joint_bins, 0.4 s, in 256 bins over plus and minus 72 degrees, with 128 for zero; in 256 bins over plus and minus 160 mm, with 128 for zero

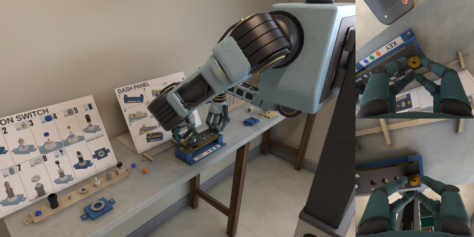R joints 6 -10 -7 93 -8 -103 106, 416 -145 905, -6 1 -100, -16 -99 0, 24, tips 18 -20 131, 19 20 131, -19 9 128, -19 -8 128. L joints 45 18 -74 80 47 -80 -62, 454 41 905, 5 -4 -100, 52 85 0, 23, tips 18 19 130, 19 -21 132, -19 -8 128, -19 8 128. Torso joints 877. Base. Camera -182 717 1454, 63 -64 -44, -71 -71 1

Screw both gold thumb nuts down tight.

130 137 121 128 136 126 101 68 128 127 128 128 127 128 128 136 130 128 119 130 124 127 134 129 122 124 159 64 128 129 128 128 128 128 128 120 130 128 136 130 128 128 128 128
